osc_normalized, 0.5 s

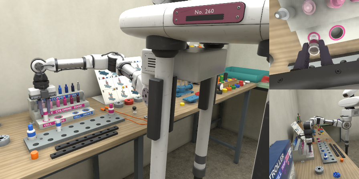R 733 244 927, -1 0 -100, -12 -99 0, 21. Base. Camera -190 576 1292, 67 -69 -28, -72 -69 0

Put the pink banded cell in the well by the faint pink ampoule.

[-0.001, 0.001, -0.099, 0.000, 0.000, 0.000, 0.69, 0.000, 0.000, 0.000]
